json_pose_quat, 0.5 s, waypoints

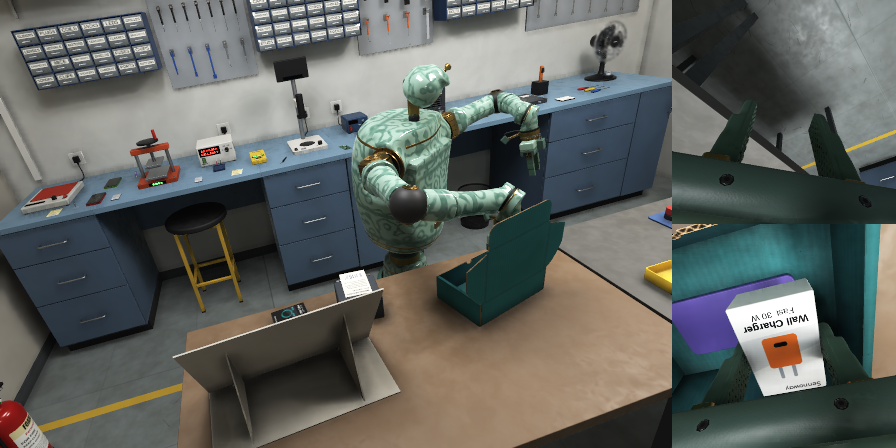R 471 -231 72, 7 -3 -100, 39 92 0, 59. L 394 310 151, 20 0 -98, -1 100 0, 51. Base. Camera 743 -1231 785, -59 66 -47, 79 60 -14
{"right": {"position": [0.471, -0.231, 0.072], "rotation": [0.037, 0.200, 0.979, -0.008], "gripper": 0.059}, "left": {"position": [0.394, 0.310, 0.151], "rotation": [0.102, -0.005, 0.995, 0.001], "gripper": 0.051}, "base": [0.000, 0.000, 0.000]}

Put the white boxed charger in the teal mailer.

{"right": {"position": [0.471, -0.231, 0.035], "rotation": [0.038, 0.200, 0.979, -0.007], "gripper": 0.056}}
